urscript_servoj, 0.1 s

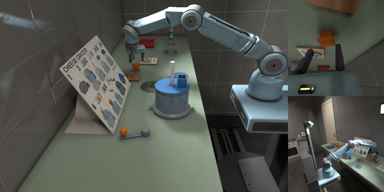R joints 11 58 -9 52 -24 72 34, 740 -216 68, 10 -24 -97, 92 39 0, 61. Torso joints 486. Base. Camera 530 1034 536, 10 -87 -49, -99 -9 -4
servoj([0.1910, 1.0188, -0.1583, 0.9054, -0.4236, 1.2486, 0.5892])
rq_move(38)
set_torso([0.486])
set_base([0.000, 0.000, 0.0000])

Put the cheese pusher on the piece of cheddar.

servoj([0.1938, 1.0386, -0.1558, 0.9250, -0.4108, 1.2000, 0.6113])
